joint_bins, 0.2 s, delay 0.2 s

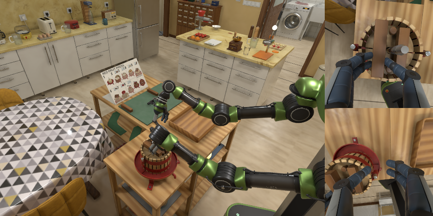R joints 2 65 55 34 -99 130, 784 -190 1014, -3 -3 -100, -50 -87 4, 33, tips 0 -26 145, 12 24 146, -12 24 146. L joints -11 58 60 45 -107 82, 766 -1 978, 32 -15 -94, -49 -87 -3, 22, tips 0 19 145, 12 -20 146, -12 -20 146. Torso joints 490. Base. Camera 588 747 1844, 16 -78 -60, -98 -22 2

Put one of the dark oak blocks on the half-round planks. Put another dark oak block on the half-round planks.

128 128 128 128 128 128 67 128 128 128 128 128 128 128 128 128 128 126 127 127 130 126 14 128 128 128 128 128 128 128 128 128 128 128 128 128
